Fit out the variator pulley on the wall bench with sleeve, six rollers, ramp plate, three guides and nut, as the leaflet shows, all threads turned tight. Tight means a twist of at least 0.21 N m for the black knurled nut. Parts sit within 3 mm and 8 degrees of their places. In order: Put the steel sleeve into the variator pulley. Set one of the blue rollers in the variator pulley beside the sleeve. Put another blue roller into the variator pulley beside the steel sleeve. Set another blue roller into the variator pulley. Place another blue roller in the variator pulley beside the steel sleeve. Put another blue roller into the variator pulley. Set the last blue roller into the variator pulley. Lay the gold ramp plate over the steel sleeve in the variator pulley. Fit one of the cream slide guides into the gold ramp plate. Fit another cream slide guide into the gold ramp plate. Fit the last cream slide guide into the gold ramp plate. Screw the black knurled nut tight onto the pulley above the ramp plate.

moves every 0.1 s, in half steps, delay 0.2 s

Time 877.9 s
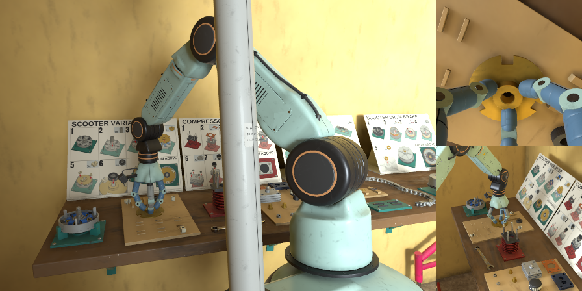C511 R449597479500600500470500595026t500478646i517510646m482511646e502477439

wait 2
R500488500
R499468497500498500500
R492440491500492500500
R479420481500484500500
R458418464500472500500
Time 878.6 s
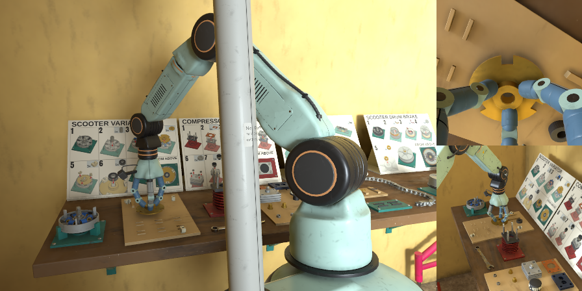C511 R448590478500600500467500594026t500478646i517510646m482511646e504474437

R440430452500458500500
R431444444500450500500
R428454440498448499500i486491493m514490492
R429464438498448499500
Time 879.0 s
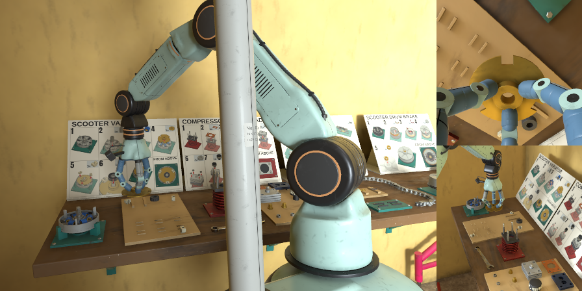C511 R436575468500600501442499581026t500478646i517510646m482511646e503470430

R426468436500446500500
R421474436500444500500
R425486438500446500500
R433508445499452502500
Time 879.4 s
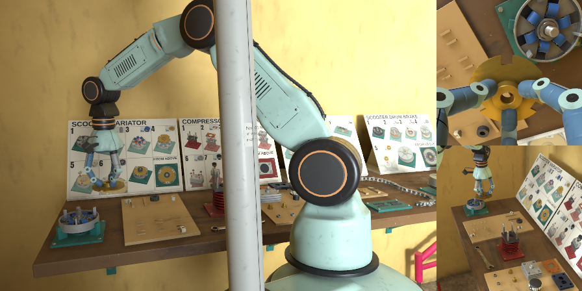C511 R420568455500600500414500551026t500478646i517510646m481511646e495473424

R447528456499462502500
R469540473500478500500
R487544490500490500500
R497532498
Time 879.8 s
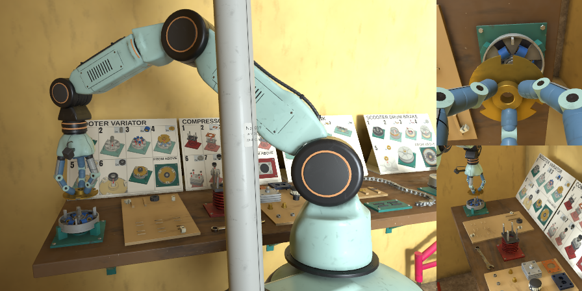C511 R409573445500600500403500525026t500478646i517510646m481511646e487479421

R500514500i487492493m513489493
R502504501
hold
hold
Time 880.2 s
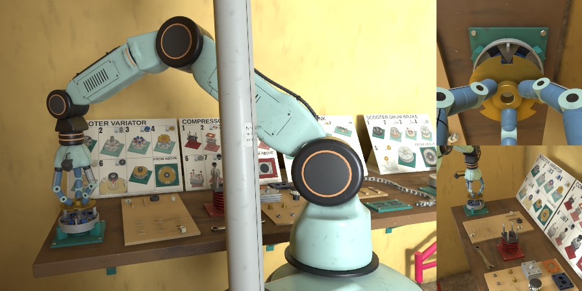C511 R408578445500600500403500523026t500477646i517510646m481510646e485481421

hold
R498504499498500499500
R497512498497498498500
R498516499
R500516500
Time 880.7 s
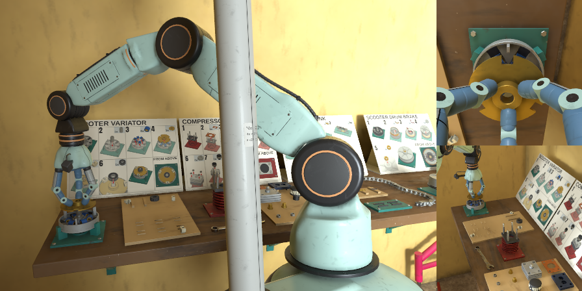C511 R408579445501600499403501523026t500477646i517510646m481510646e485483422

R500520500
R500524500
R500520500
R500510500
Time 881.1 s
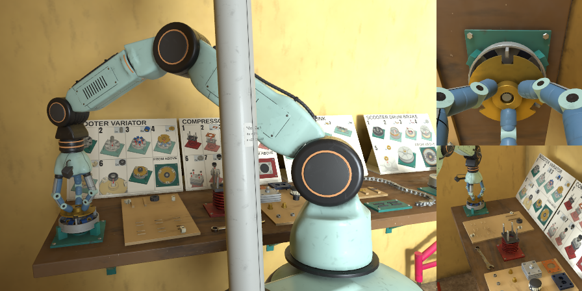C511 R408584445501600499403501523026t500477646i517510646m481510646e483484422

R500502500
hold
hold
hold
R500500500
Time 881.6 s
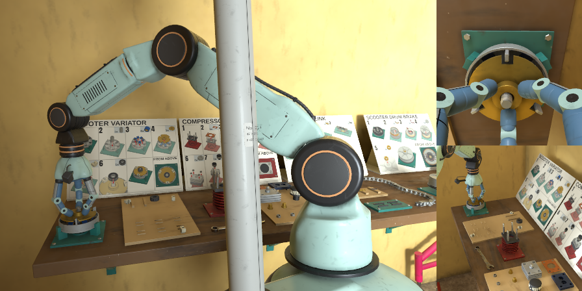C511 R408585445501600499403501523026t500477646i517509646m481510646e483485422

R502504501
hold
R500502500
hold
R500500500
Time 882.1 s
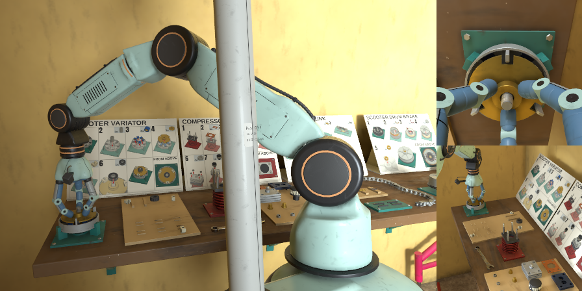C511 R408586445501600499403501523026t500477646i517509646m481510646e483485423

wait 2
Rt500507497i494496497m507495496
Rt500499500i499500500m501500500
Rt500498500i502501500m498501500
Rt500496500i503502500m497502500
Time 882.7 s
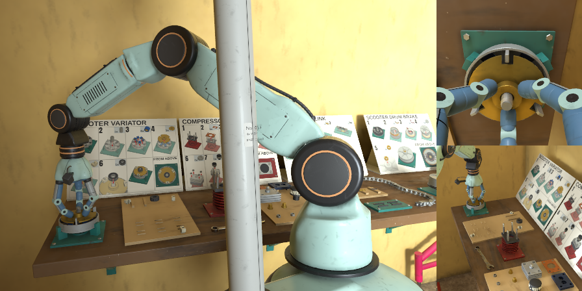C511 R408586445501600499403501523027t500477646i517510646m480510646e483485423

R500502500
Rt500499500m498501500
hold
Rt500501500
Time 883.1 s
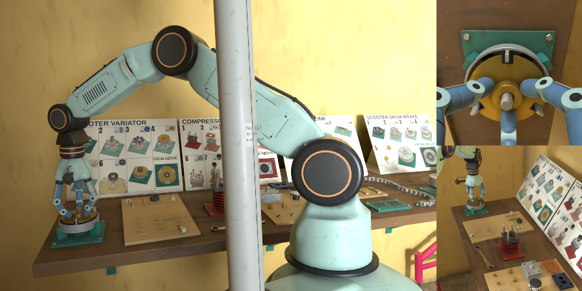C511 R408586445501600499403501523033t500474646i520512646m478512646e483485423

hold
Rm498501501
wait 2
R500488500
R502470501m497501501
R504450505501504498500t500499500i503501500m499500500
R512440511501510498500i503502500m500501500
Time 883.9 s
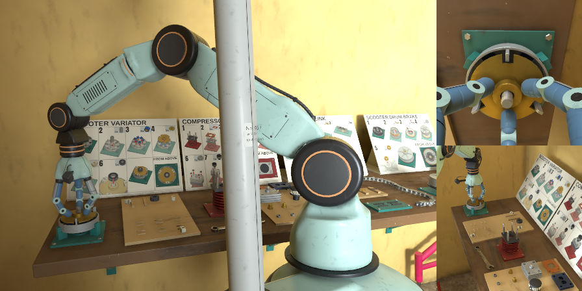C511 R408583445501600499403501523035t500474646i520512646m476513647e484484422

R529444530500524500500
R550456550500538500500t500501500m501501500
R562472564500550500500t500503499i496497499m505498498
R566486570500554500500t500503501i498499501m503498500
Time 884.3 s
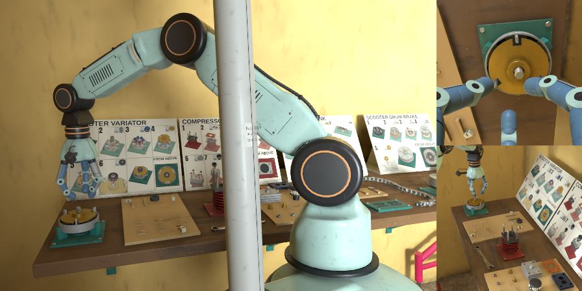C511 R414572451501600499408501539038t500473646i523513646m476514647e490477424

R566496570501554498500t500503499i496498499m505497498
R567500569503556499500t500501501i500500501m500500501
R568504570502556501500
R568506570500554500500t500499501
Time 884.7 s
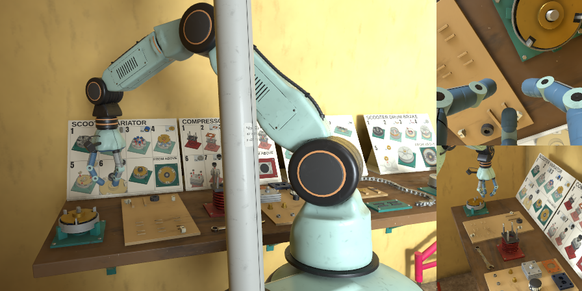C511 R429570466500600499432501573030t500477646i520512646m481511645e499472429

R567510571501556498500
R566512570501554498500
R568514570500554500500
R567516569502554501500
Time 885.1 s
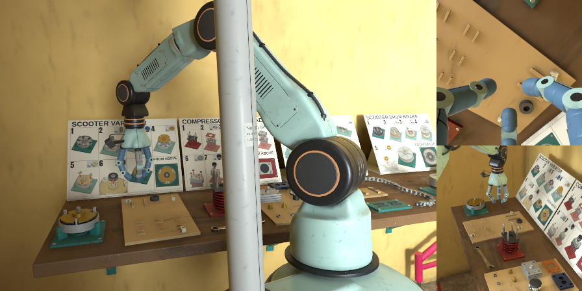C511 R443572481500600499467501594032t500476647i521512647m479512647e506471435

R567522569503554499500
R563528567501552498500
R559540562500550500500
R551548555502542501500
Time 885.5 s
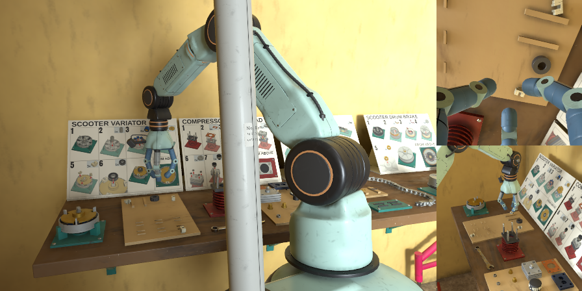C511 R458577496500600499507501600032t500476647i521512647m479512647e511472441

R533548535503526499500
R516542516501514498500
R504528505
R502514501
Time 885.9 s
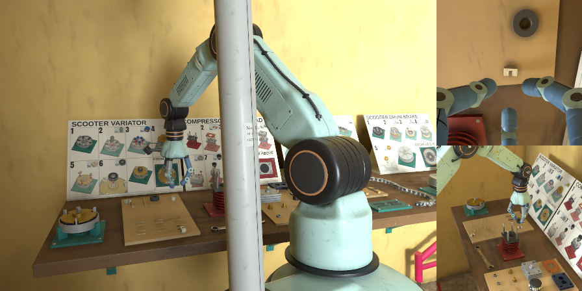C511 R466587504500600499529500596032t500476647i521512647m479512647e512477448

hold
hold
hold
R497510501
R497518501502502501500
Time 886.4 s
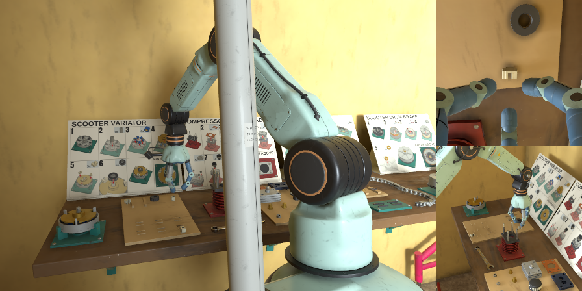C511 R466588505500600500529500596032t500476647i521512647m479512647e511477448

R498524499
R500526500500502500500
R500526500500502500500
R500522500
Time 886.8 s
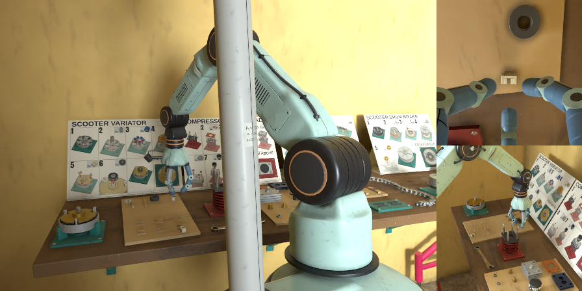C511 R465592505500600500530500595032t500476647i521512647m479512647e510479449

R500514500
R500508500
hold
hold
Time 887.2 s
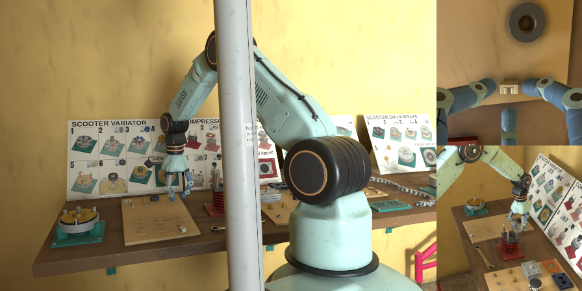C511 R465596505500600500531500595032t500476647i521512647m479512647e509481450

Rt500506500i495497500m504498500
hold
Rt500506500i495497500m504497500
Rt500504500i496498500m504497500
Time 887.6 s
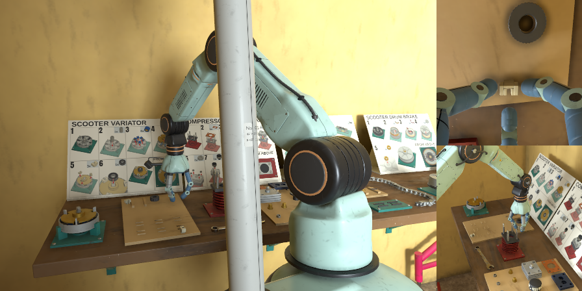C511 R465597505500600500531500595025t500480647i518510647m482511647e509481450

Rt500502499i497498499m502499499
Rt500505497i494496496m505498497
hold
Rt500506498i494495497m504498498
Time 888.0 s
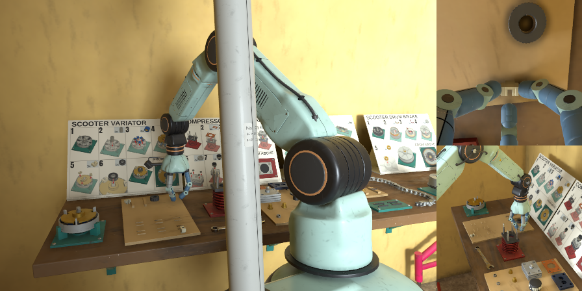C511 R465597505500600500531500595019t500482647i515510647m486508645e509481450

Ri496494498m502498500
hold
Ri496493498
R500498500
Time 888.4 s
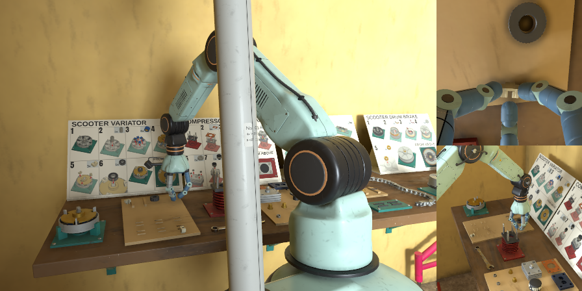C511 R465597505500600500531500595015t500483647i515511646m489506644e509481450

R500486500
R498472499
R493450492500498500500
R483434481500494500500
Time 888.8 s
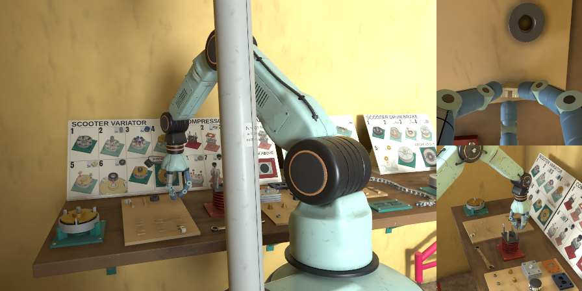C511 R465594505500600501531500595015t500483647i515510647m489506644e510479449

R465432464500486500500
R448438447498480499500
R439450434498476499500
R433460431498474499500
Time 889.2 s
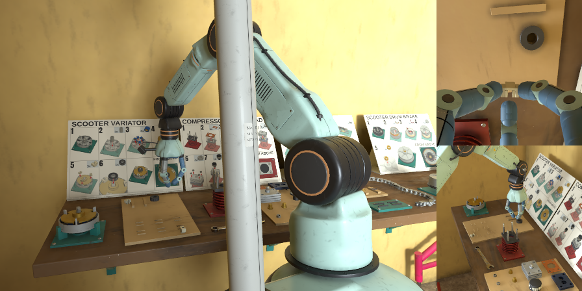C511 R458580497500600500522500598015t500483647i515510647m489506644e510473442

R433468429498474499500
R431474428497474501500
R431478428499474502500
R431480428500474500500
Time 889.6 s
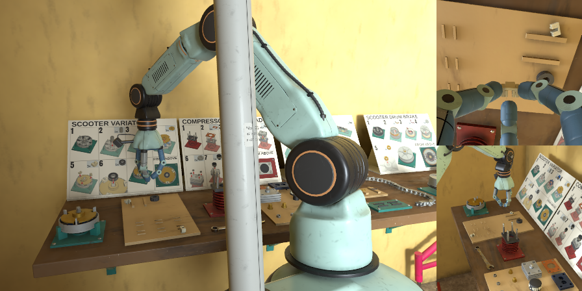C511 R444572482500600500502500600015t500483647i515510647m489506644e506470435

R429484427498472499500
R430490425497472501500
R431500428499474502500
R433512431499476502500
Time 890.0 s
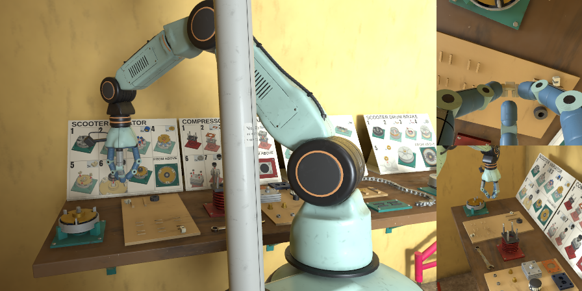C511 R428569466500600500482501598015t500483647i515510647m489506644e499472428

R448532447497480501500
R469548466498486499500i496492497
R484550484
R496542495
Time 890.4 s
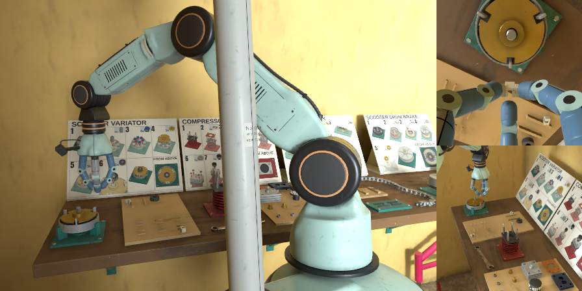C511 R417575454501600499467501594015t500483647i515510647m489506644e491477425

R502528501
R501514503
hold
hold
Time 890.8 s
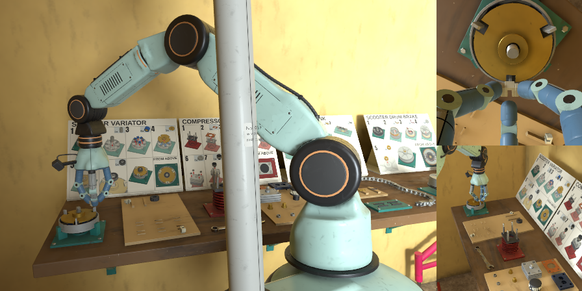C511 R417581453501600499467501594015t500483647i515509647m489506644e489480426

hold
R502506501502502504500
R503512499505504507500
R503514499
R500514500
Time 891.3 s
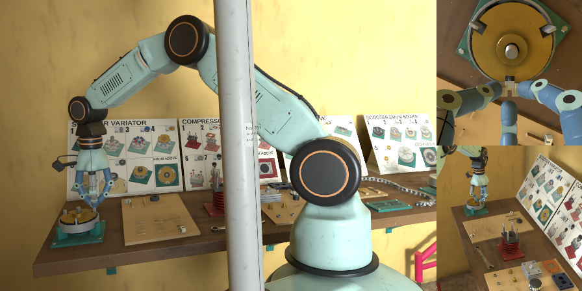C511 R417582454499600500468500595015t500483647i515509647m489506644e490479426

R499512502
R500508500
R500504500
hold
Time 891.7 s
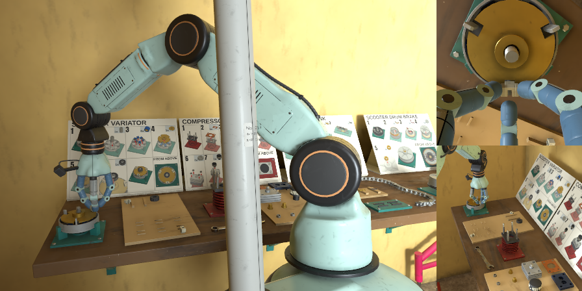C511 R417585454498600501469498595015t500483647i515509647m489506644e489479426

hold
R502500501
R502500504t500504499i496495498
R502500504t500501499i499498499
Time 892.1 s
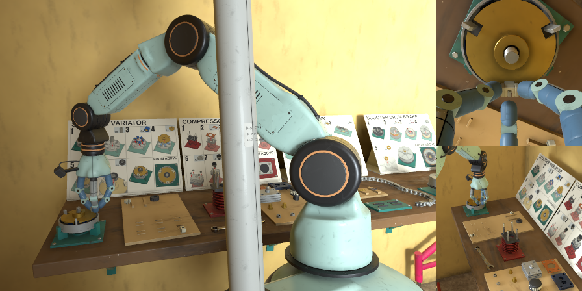C511 R417585454498600501469498595015t500483647i515509647m489506644e489479426

Rt500499500i501501500m499501500
Rt500497499i502502500m497502500
Rt500496500i504503500m495503501
Rt500495499m494504501
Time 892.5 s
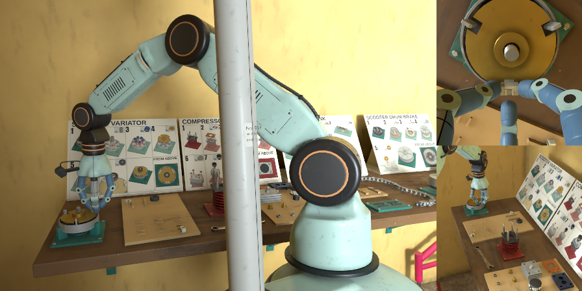C511 R417585454497600501469498595018t500481647i517510647m489506644e490479426

Rt500497500i502501500m494503502
Rt500499500
Rm497502501
hold
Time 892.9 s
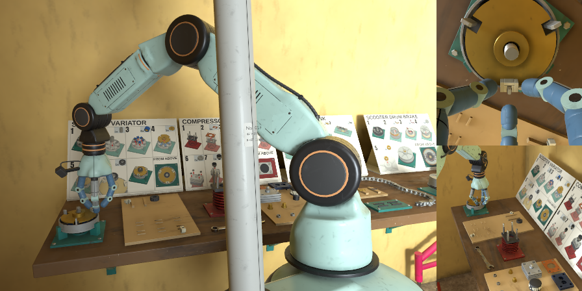C511 R417586454497600501469498595029t500477646i520512647m482510646e490479426

hold
R500486500
R503470499
R507452500500502500500
R517440498500504500500t500499500i501500499m499501500
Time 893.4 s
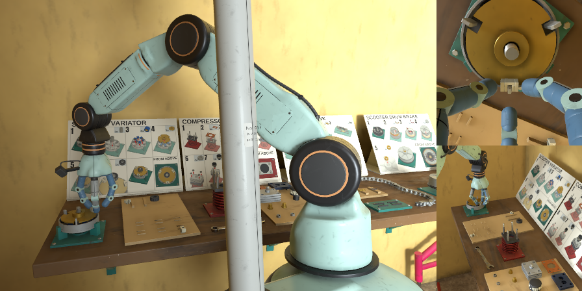C511 R417583454497600501469498595030t500477647i520512647m480511646e491478426

R542442495500508500500
R571456490498512499500i501500500
R591474490498516499500
R600490491499520497500
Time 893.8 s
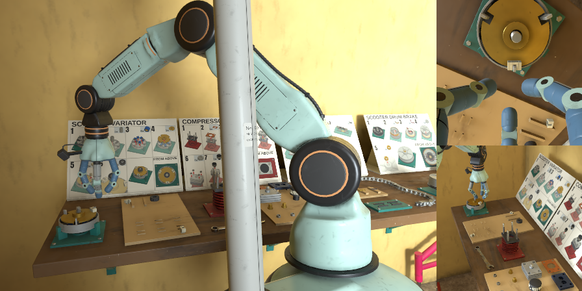C511 R424572453497600501473498596032t500476647i521512646m480512646e500468423

R601502489499520497500
R601508489499518497500
R604514488499518497500
R601518489498518496500
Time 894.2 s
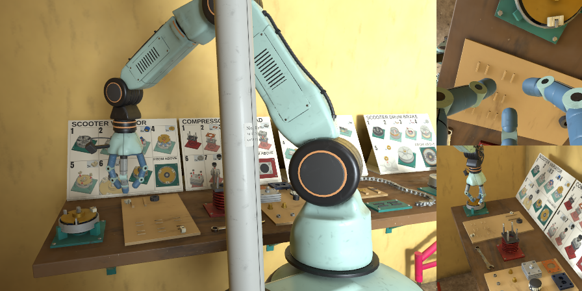C511 R445570451498600501487499599032t500476647i521512647m479512646e515458420

R598524490498518496500
R594532490499518497500
R584544491500516500500
R571554493498514499500
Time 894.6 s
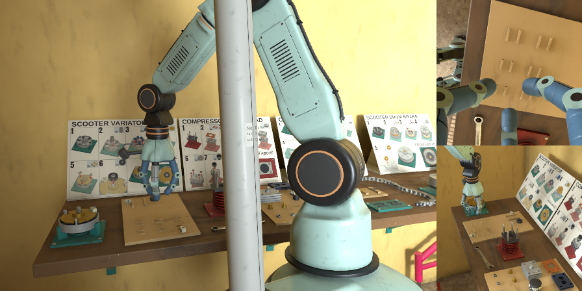C511 R467575449499600500500500600032t500476647i521512647m479512646e525453417

R544552496499508497500
R517542498
R504526500
R503514499
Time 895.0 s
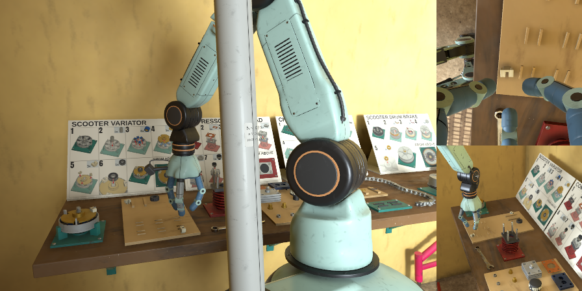C511 R480585447500600500509500600032t500476647i521512647m479512646e525454420

hold
hold
hold
R500510500
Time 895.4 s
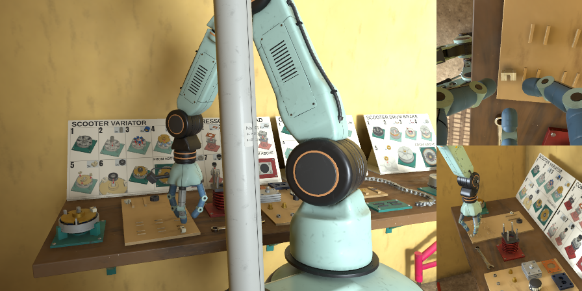C511 R481588447500600500509500600032t500476647i521512647m479512646e524454420

R500520500500498500500
R500524500
R500526500500496500500
R500526500
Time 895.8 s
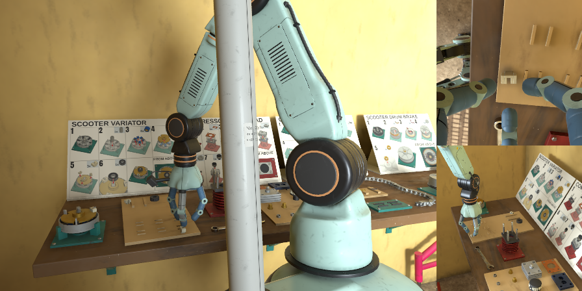C511 R481592447500600500508500600032t500476647i521512647m479512646e521456422

R500522500
R499512502
R502508501
hold
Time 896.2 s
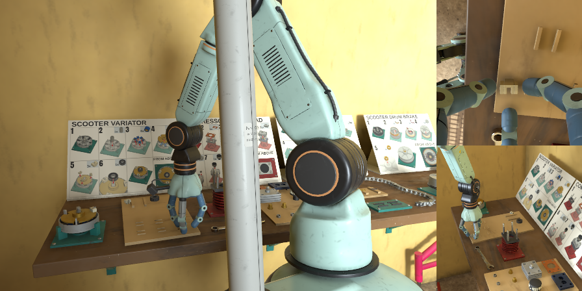C511 R481596447500600500506500600032t500476647i521512647m479512646e518458424

R500500500
hold
Rt500505500i495497500m504497500
hold
Rt500505500i495497500m504497500
Rt500505500i496498500m504497500
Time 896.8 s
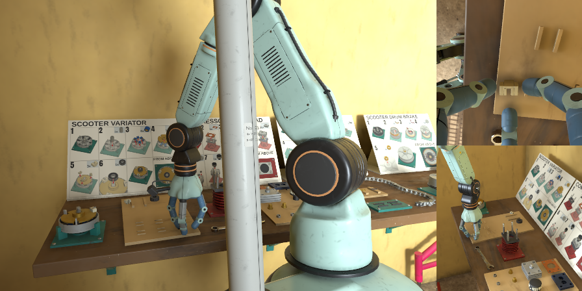C511 R481597447500600500506500600028t500478647i519511647m481511647e518458425

Rt500503499i496498498m503498499
Rt500504498i494496497m505498498
hold
Rt500505498i495495497m504498498
